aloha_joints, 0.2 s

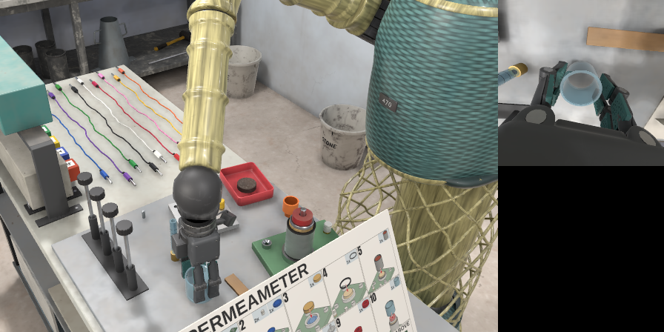R joints 117 -3 40 84 -47 -50 62, 771 140 52, 0 0 -100, 7 100 0, 57. Torso joints 618. Base. Camera 1047 772 840, -41 -69 -59, -87 49 4
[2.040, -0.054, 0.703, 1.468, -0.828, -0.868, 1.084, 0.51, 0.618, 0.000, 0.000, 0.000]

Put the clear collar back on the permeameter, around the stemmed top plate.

[2.074, -0.046, 0.715, 1.481, -0.808, -0.889, 1.077, 0.49, 0.618, 0.000, 0.000, 0.000]
